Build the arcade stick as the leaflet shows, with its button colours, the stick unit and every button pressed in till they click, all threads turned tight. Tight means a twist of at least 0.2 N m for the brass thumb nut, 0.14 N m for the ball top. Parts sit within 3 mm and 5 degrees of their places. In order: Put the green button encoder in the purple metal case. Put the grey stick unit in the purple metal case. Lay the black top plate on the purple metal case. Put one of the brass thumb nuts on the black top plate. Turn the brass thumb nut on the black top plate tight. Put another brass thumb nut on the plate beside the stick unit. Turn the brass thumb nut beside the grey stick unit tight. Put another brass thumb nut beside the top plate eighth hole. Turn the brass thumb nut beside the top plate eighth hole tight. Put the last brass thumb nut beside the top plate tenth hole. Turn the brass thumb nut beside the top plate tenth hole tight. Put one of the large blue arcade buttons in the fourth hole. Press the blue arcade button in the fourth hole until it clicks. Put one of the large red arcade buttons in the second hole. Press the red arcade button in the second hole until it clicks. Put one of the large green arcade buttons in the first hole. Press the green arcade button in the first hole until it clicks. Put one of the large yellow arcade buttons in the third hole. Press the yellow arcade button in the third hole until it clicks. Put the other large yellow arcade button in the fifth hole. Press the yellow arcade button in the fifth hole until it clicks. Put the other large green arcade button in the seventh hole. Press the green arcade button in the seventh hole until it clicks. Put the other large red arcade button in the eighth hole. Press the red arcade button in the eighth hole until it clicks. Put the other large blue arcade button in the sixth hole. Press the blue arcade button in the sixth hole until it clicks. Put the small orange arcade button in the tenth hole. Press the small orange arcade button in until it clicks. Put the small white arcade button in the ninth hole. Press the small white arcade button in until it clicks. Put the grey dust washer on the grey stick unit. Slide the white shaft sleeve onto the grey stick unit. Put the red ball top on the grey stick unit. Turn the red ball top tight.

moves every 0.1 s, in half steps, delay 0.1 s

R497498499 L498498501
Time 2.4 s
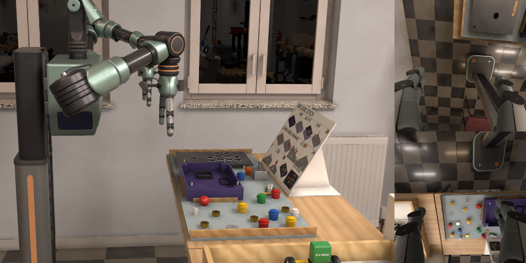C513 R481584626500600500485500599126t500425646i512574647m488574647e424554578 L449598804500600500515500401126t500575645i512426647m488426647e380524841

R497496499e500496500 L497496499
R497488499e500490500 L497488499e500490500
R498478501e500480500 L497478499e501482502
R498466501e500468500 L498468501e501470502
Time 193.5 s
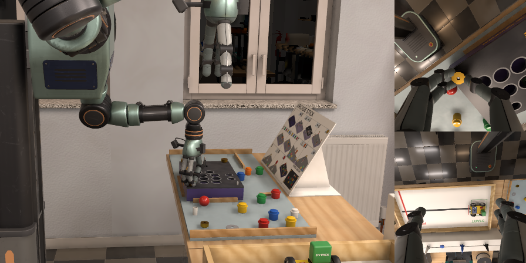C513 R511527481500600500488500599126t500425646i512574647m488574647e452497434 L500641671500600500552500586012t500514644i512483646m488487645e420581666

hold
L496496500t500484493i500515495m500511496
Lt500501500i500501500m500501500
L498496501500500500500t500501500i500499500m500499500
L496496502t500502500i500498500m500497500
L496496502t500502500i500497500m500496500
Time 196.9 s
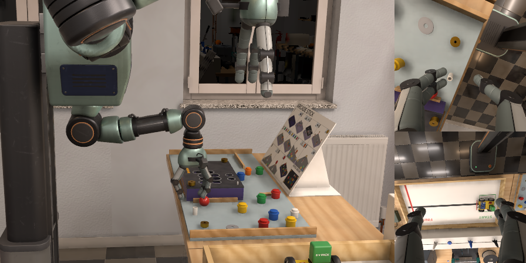C513 R527528459500600500489500599126t500425646i512574647m488574647e468497414 L502637625500600501409500459050t500534645i512467647m488467646e422586623

B516473500
B507488500
hold
hold
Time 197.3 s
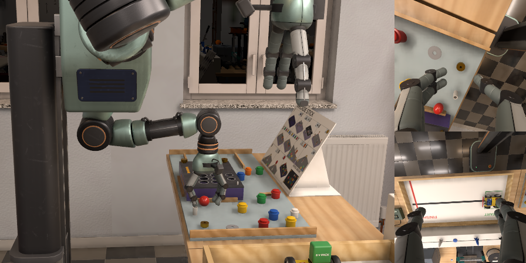C513 R535528448499600500489500599126t500425646i512574647m488574647e476496403 L510637615500600501409500460050t500534645i512467647m488467646e430586613

hold
hold
hold
hold
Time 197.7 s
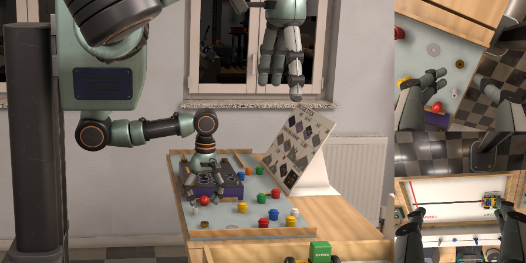C513 R534527450500600499489501599126t500425646i512574647m488574647e476496403 L508637616500600500409500459050t500534645i512467647m488467646e430586613

hold
hold
hold
L494514501
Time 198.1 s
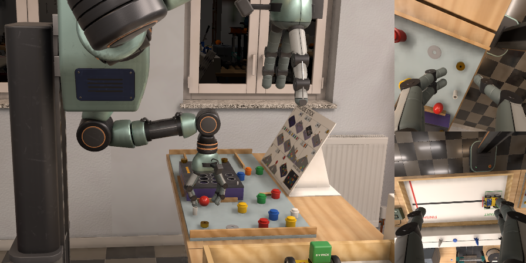C513 R535528449499600500489500599126t500425646i512574647m488574647e476496403 L509637615500600500409500459050t500534645i512467647m488467646e430586613

L495526498500498500500
L495520498
L497506499
hold
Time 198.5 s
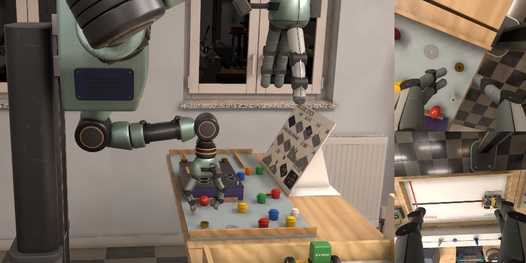C513 R534527449500600500489500599126t500425646i512574647m488574647e476496403 L509641615500600500409500459050t500534645i512467647m488467646e429586611

hold
hold
hold
hold
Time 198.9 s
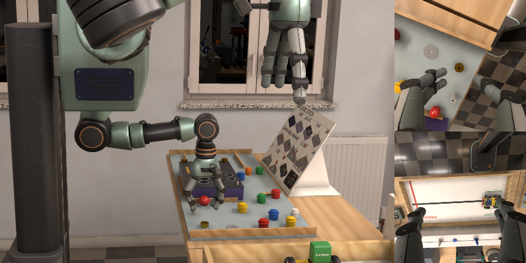C513 R534527449500600500489500599126t500425646i512574647m488574647e476496403 L509641615500600500409500459050t500534645i512467647m488467646e429586611

L500520500499500498500t500496500i500504500m500504500
L499540498t500489500i500512500m500512500
L499556498t500489500i500512500
L497554499t500489500i500512500m500512500
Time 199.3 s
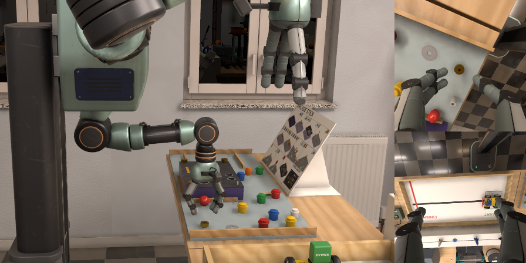C513 R535527449500600500489500599126t500425646i512574647m488574647e476496403 L509645615500600500409500459042t500530645i512471647m488471646e429586610

L498542501t500492500
L498524501t500492498i500507498m500506499
L498510501t500480492i500516494m500515495
Lt500470484i500525489m500524490
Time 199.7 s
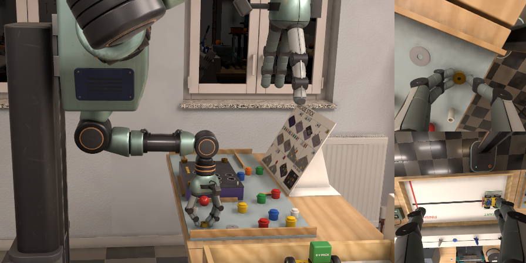C513 R535527449500600500489500599126t500425646i512574647m488574647e476496403 L509654615500600500409500459019t500519645i512482647m488482646e430586608

Lt500470483i500525489m500526488
Lt500471483i500525489m500526488
hold
hold
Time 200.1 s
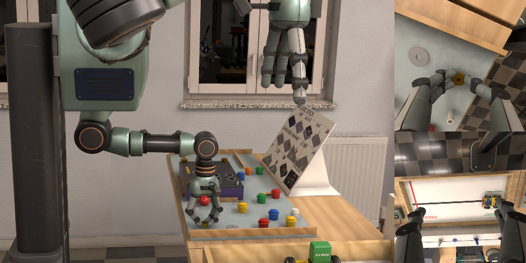C513 R535527449500600500489500599126t500425646i512574647m488574647e476496403 L509654615501600500409501459013t500515643i512486645m488484646e430586608

hold
L503482510498490501500
L509466520499474503500
L521460543501446502500
